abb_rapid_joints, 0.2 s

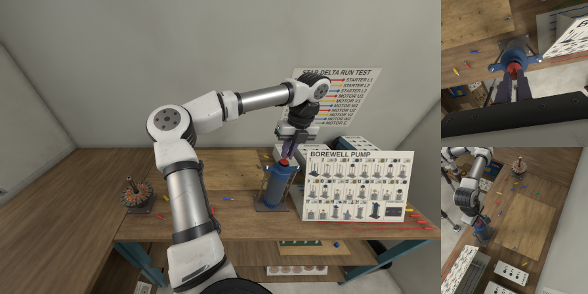R joints -42 116 77 99 63 97 -77, 698 -110 297, 1 1 -100, 25 -97 0, 12. Torso joints 636. Base. Camera 255 21 623, 78 19 -59, 24 -97 0
MoveAbsJ [-41.7,115.6,77.4,99.2,63.1,97.3,-76.5], vmax, fine, tool0;
g_MoveTo 11.8;
Set_torso [636.4];
Set_base [0.0,0.0,0.0];

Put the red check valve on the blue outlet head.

MoveAbsJ [-41.9,114.7,78.4,100.8,64.0,95.9,-77.2], vmax, fine, tool0;
g_MoveTo 0.5;
Set_base [0.2,0.1,0.0];
